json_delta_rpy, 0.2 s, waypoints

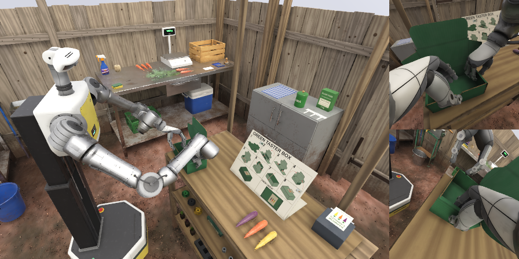R 650 -120 917, -1 3 -100, -26 97 3, 3, tips 18 44 132, 24 63 135, 7 64 134, -11 64 130. L 560 -21 999, 14 -44 -89, -97 -23 -4, 44, tips 14 -21 134, 25 -81 136, 6 -81 135, -12 -81 131. Base. Camera 443 -1024 1822, 17 80 -57, 98 -21 0

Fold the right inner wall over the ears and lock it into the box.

{"right": {"position": {"x": 0.0, "y": 0.1, "z": -0.6}, "rotation": {"roll": -0.1, "pitch": -0.1, "yaw": -0.1}, "grip": 0.00, "thumb": {"thumb_x": 0.0, "thumb_y": 33.0, "thumb_z": -18.0}, "index": {"index_x": -2.9, "index_y": -19.8, "index_z": -8.5}, "middle": {"middle_x": -1.0, "middle_y": -8.6, "middle_z": -3.6}, "ring": {"ring_x": 0.0, "ring_y": -3.6, "ring_z": -0.8}}, "left": {"position": {"x": -0.2, "y": -11.6, "z": -1.1}, "rotation": {"roll": 7.9, "pitch": -4.1, "yaw": -0.4}, "grip": 0.44, "thumb": {"thumb_x": 0.0, "thumb_y": 1.0, "thumb_z": 0.0}, "index": {"index_x": 0.0, "index_y": -0.8, "index_z": 0.0}, "middle": {"middle_x": 0.0, "middle_y": -0.6, "middle_z": 0.0}, "ring": {"ring_x": 0.0, "ring_y": -1.3, "ring_z": 0.0}}}
